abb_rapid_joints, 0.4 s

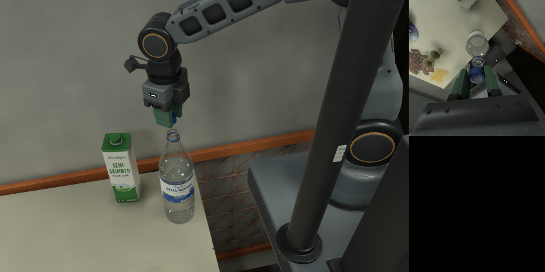R joints -66 12 108 0 59 -165, 225 376 363, 0 0 -100, 78 -62 0, 31. Torso joints 580. Camera -385 417 850, 73 -14 -67, -20 -98 -1
MoveAbsJ [-66.4,12.4,108.3,-0.1,59.4,-165.1], vmax, fine, tool0;
g_MoveTo 30.6;
Set_torso [580.1];

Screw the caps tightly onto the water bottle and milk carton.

MoveAbsJ [-66.2,13.5,110.5,-0.1,56.1,-165.1], vmax, fine, tool0;
g_MoveTo 0.0;
